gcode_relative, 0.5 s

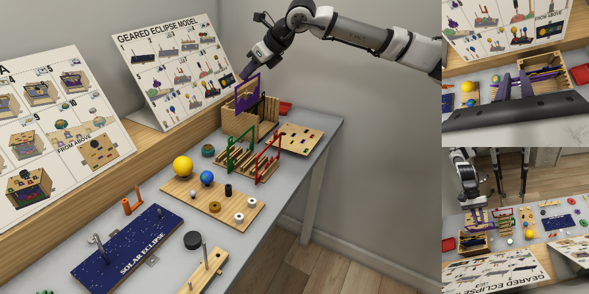R 866 -158 989, 66 11 -74, 16 -99 -1, 19. Base. Camera 348 462 1260, 60 -58 -55, -71 -70 -4

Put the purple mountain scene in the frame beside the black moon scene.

G91 G1 X7.8 Y-61.6 Z-11.8 A0.0 B0.0 C0.0 S0.0
